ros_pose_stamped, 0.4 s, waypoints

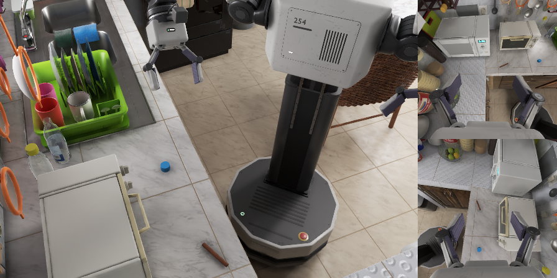R 605 -216 467, 55 46 -69, 75 -63 18, 88. L 598 222 506, 61 -54 -59, -71 -69 -10, 96. Camera 1159 99 997, -61 -27 -74, -40 92 0
right_pose: {position: {x: 0.6052, y: -0.2161, z: 0.4670}, orientation: {x: -0.819, y: -0.420, z: -0.382, w: 0.087}}
right_gripper: {position: 0.0879}
left_pose: {position: {x: 0.5983, y: 0.2220, z: 0.5061}, orientation: {x: 0.811, y: -0.368, z: 0.435, w: 0.135}}
left_gripper: {position: 0.0960}

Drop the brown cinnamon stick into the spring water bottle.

right_pose: {position: {x: 0.6408, y: -0.1839, z: 0.3509}, orientation: {x: -0.815, y: -0.430, z: -0.349, w: 0.170}}
right_gripper: {position: 0.0760}
left_pose: {position: {x: 0.6004, y: 0.2212, z: 0.5051}, orientation: {x: 0.811, y: -0.368, z: 0.434, w: 0.135}}
